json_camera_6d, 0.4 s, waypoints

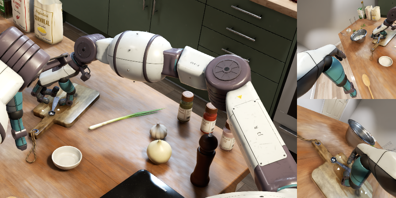R -312 15 1461, -10 77 63, -99 -12 -2, 15, tips 24 33 133, 26 83 134, 8 54 93. L -310 54 926, -10 81 58, 74 45 -50, 119, tips 22 14 152, 30 -130 154, 6 -130 154. Camera 904, 10 -81 -58
{"right": {"position": [-0.312, 0.015, 1.461], "rotation": [-0.062, 0.625, -0.778, -0.993, -0.119, -0.017], "gripper": 0.015, "thumb": [0.024, 0.033, 0.133], "index": [0.026, 0.083, 0.134], "middle": [0.008, 0.054, 0.093]}, "left": {"position": [-0.310, 0.054, 0.926], "rotation": [0.668, -0.375, 0.642, 0.737, 0.451, -0.504], "gripper": 0.119, "thumb": [0.022, 0.014, 0.152], "index": [0.030, -0.130, 0.154], "middle": [0.006, -0.130, 0.154]}}

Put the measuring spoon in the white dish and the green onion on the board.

{"right": {"position": [-0.312, 0.018, 1.462], "rotation": [-0.060, 0.625, -0.779, -0.993, -0.115, -0.016], "gripper": 0.010, "thumb": [0.024, 0.038, 0.133], "index": [0.026, 0.080, 0.135], "middle": [0.008, 0.054, 0.093]}, "left": {"position": [-0.311, 0.054, 0.927], "rotation": [0.668, -0.375, 0.642, 0.737, 0.449, -0.505], "gripper": 0.119, "thumb": [0.022, 0.014, 0.152], "index": [0.030, -0.130, 0.154], "middle": [0.006, -0.130, 0.154]}}
